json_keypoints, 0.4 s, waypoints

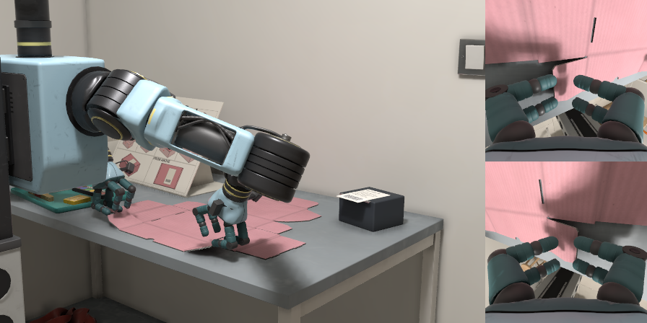R 370 -144 26, 0 47 -88, 1 -88 -47, 18, tips 19 -17 109, 19 17 109, -19 17 109, -19 -17 109. L 368 189 22, 1 -47 -88, 1 -88 47, 19, tips 19 16 109, 19 -19 110, -19 -20 110, -19 16 109. Base. Camera -596 -1122 485, 72 67 -20, 68 -73 0
{"right": {"points": [370.4, -200.3, 132.0, 369.9, -127.0, 35.1, 370.2, -160.2, 17.3], "thumb": [18.6, -16.9, 109.4], "index": [18.6, 17.1, 109.0], "middle": [-18.6, 16.9, 109.0], "ring": [-18.6, -16.7, 109.1]}, "left": {"points": [367.1, 245.2, 127.8, 368.3, 171.8, 30.8, 367.9, 206.7, 12.4], "thumb": [18.6, 16.5, 109.0], "index": [18.6, -19.1, 109.5], "middle": [-18.6, -19.5, 109.6], "ring": [-18.6, 16.4, 108.8]}, "base": [0.0, 0.0, 0.000]}

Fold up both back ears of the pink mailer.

{"right": {"points": [362.7, -220.9, 142.3, 362.0, -138.6, 53.1, 362.2, -168.7, 32.7], "thumb": [18.6, -17.0, 109.5], "index": [18.6, 15.9, 109.1], "middle": [-18.6, 16.1, 108.9], "ring": [-18.6, -16.7, 109.2]}, "left": {"points": [359.7, 219.2, 138.9, 360.8, 137.6, 49.2, 360.5, 167.3, 29.3], "thumb": [18.6, 16.6, 109.1], "index": [18.6, -16.1, 108.8], "middle": [-18.6, -15.9, 108.9], "ring": [-18.6, 16.7, 109.0]}, "base": [0.1, 0.3, 0.000]}
